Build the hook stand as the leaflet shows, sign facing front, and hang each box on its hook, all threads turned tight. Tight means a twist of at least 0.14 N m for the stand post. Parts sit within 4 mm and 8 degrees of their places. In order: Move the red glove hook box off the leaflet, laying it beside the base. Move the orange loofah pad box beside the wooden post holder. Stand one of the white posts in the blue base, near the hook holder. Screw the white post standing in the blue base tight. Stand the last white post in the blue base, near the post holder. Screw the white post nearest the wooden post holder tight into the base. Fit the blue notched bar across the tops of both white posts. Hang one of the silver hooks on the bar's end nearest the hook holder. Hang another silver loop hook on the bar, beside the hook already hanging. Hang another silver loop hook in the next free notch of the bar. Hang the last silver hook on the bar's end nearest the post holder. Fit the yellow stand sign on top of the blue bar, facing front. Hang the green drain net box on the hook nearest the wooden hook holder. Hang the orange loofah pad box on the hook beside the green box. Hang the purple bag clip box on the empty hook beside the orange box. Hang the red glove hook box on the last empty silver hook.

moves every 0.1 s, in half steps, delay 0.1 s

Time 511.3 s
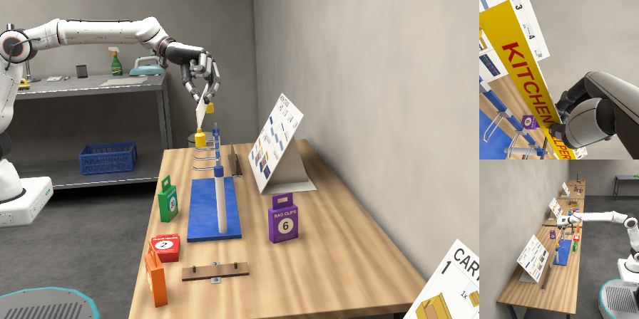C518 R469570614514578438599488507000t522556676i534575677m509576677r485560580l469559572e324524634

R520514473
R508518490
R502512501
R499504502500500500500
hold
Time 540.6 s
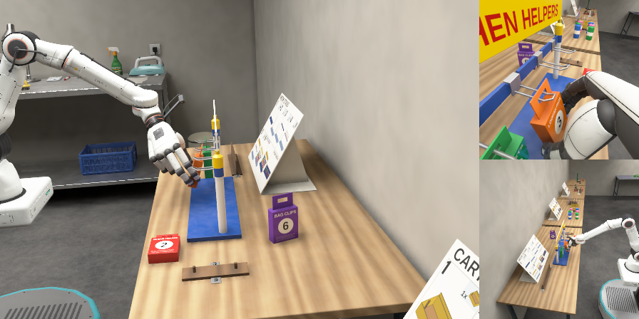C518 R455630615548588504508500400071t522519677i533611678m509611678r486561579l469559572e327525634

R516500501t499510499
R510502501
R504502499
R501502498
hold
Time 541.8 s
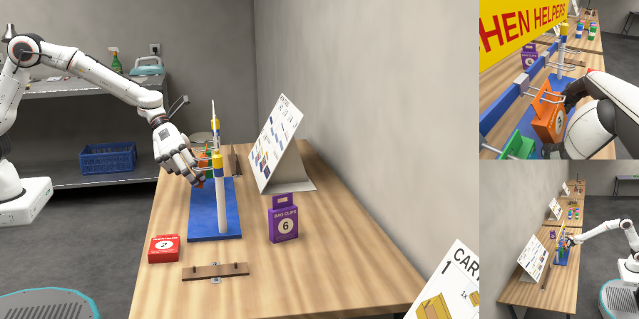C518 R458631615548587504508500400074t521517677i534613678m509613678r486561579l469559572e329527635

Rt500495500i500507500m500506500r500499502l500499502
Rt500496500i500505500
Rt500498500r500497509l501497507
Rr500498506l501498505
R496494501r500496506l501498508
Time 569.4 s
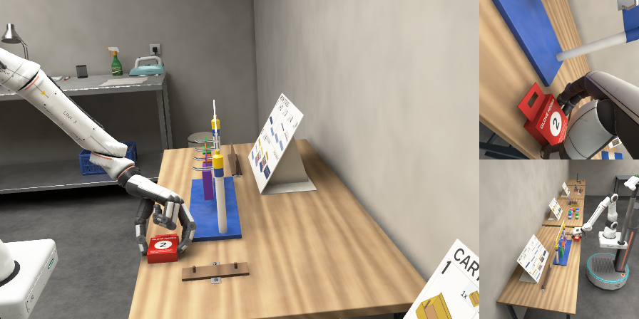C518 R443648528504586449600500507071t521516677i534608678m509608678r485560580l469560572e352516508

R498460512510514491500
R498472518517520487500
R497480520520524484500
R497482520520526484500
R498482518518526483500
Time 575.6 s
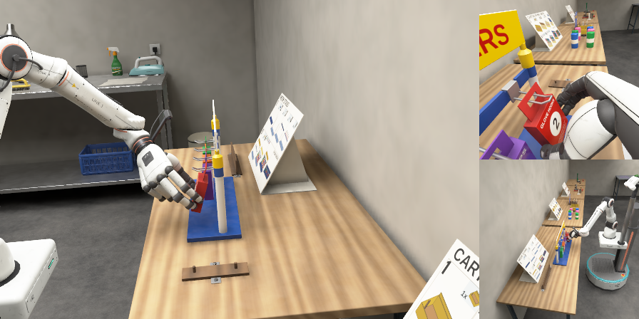C518 R460630566565576504507499400071t522516677i534607678m509608678r486561579l469560572e363523529

Rt500506500i500497500m500497499
Rt499500500i500499500m500499500
Rt500499500i500501500m500501500
Rt500499500i500502500m500502500
Rt500499500i500503500m500503500
Rt500498500i500503500m500503500
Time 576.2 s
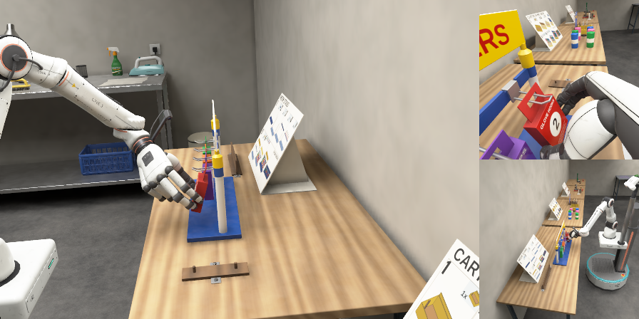C518 R460630566565576504507499400075t521513677i534609678m509610678r486561579l469560572e363523529

Rt500493500i500511500m500512500r500498505l501497503
Rt500494500i500511500l500498504
Rt500498500r500497510l501497508
Rt500502500r500499506l500500505
R484490497t500503500r500500505l501499503
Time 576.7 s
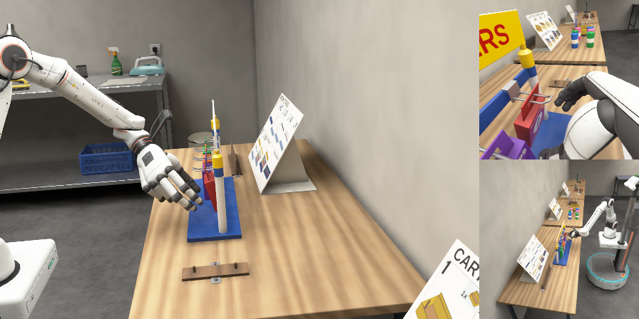C518 R460630566565576504507499400092t521508677i534621678m509622678r486558587l469556578e363523529

R460472495r500500503l501500502
R441454495r500500503l501500502
R434444495r500500503l500500502
R433436492500500500500r500499502l500500503
R431424491r500499502
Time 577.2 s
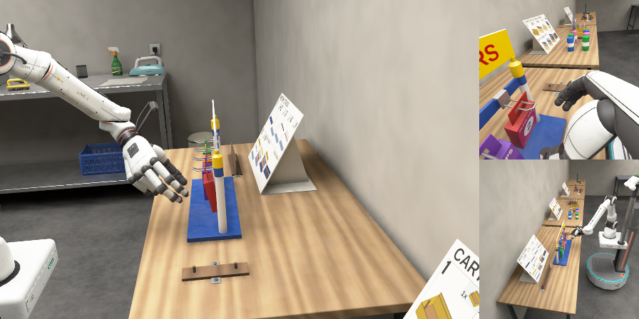C518 R447619565565576504507499400090t521510677i534621678m509622678r486558592l469556582e352518519

R437424493
R451440494l501499501
R465456497500502500500
R478472497
R486482497
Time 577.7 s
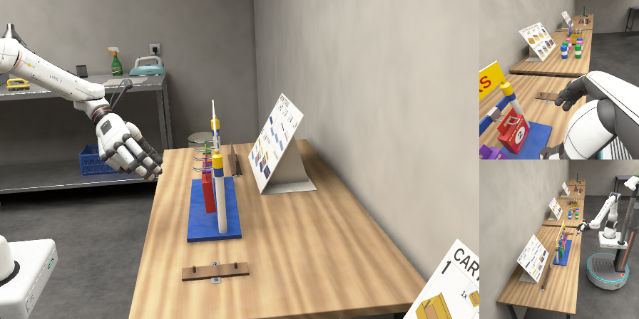C518 R434604564565576504508499400090t521510677i534621678m509622678r486557594l470555585e345515509

hold
hold
hold
hold
hold
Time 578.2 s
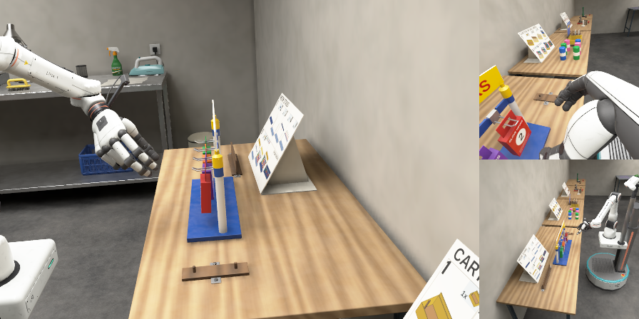C518 R432602564565576504507499400090t521510677i534621678m509622678r486557594l470555585e344515508

hold
hold
hold
hold
hold
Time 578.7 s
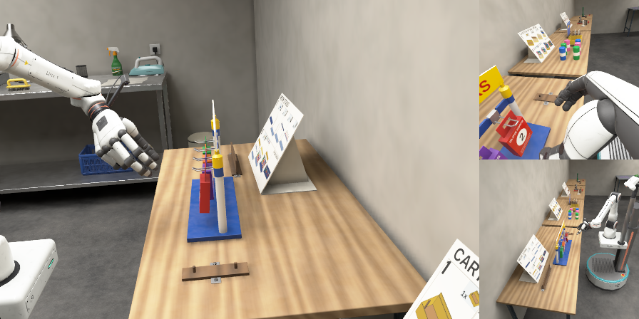C518 R432602564565576504507499400090t521510677i534621678m509622678r486557594l470555585e344515508

hold
hold
hold
hold
hold
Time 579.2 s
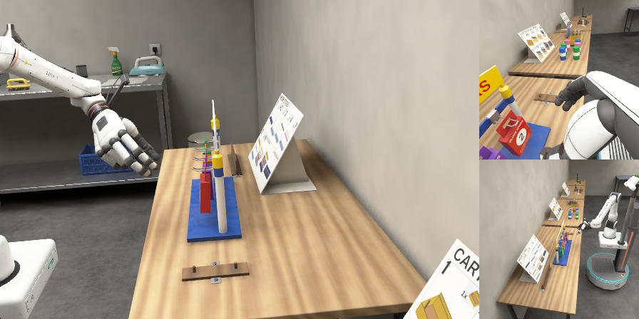C518 R432602564565576504507499400090t521510677i534621678m509622678r486557594l470555585e344515508

hold
hold
hold
hold
hold
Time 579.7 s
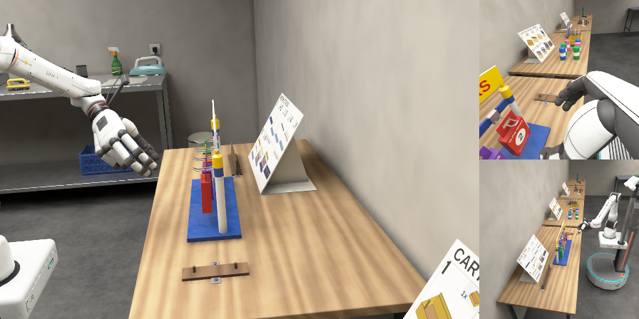C518 R432602564565576504507499400090t521510677i534621678m509622678r486557594l470555585e344515508

hold
hold
hold
hold
hold
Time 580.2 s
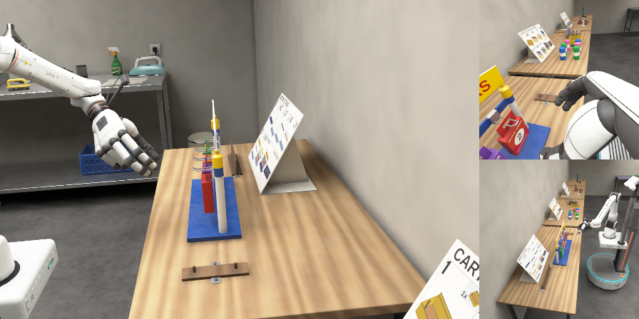C518 R432602564565576504507499400090t521510677i534621678m509622678r486557594l470555585e344515508

hold
hold
hold
hold
hold
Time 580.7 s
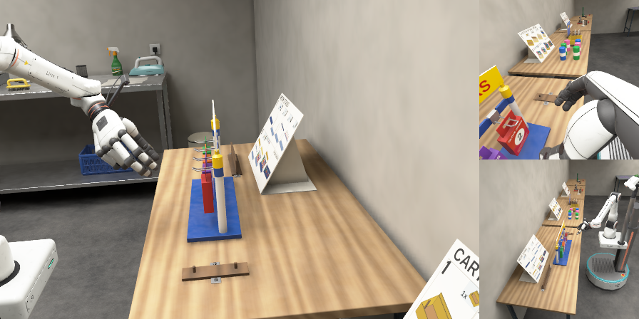C518 R432602564565576504507499400090t521510677i534621678m509622678r486557594l470555585e344515508

hold
hold
hold
hold
hold
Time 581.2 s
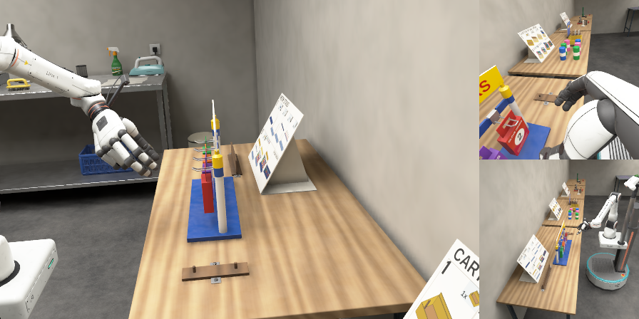C518 R432602564565576504507499400090t521510677i534621678m509622678r486557594l470555585e344515508

done
